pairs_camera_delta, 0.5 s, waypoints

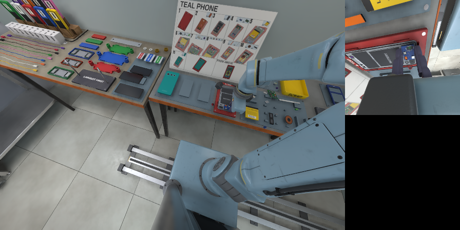R 279 -47 544, 1 46 89, -29 85 -44, 23. Base. Camera 1309, 0 -46 -89

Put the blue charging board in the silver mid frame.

position x=+0 y=-1 z=+0 grip=+15 | base forward=+0 left=+0 turn_left=+0.0
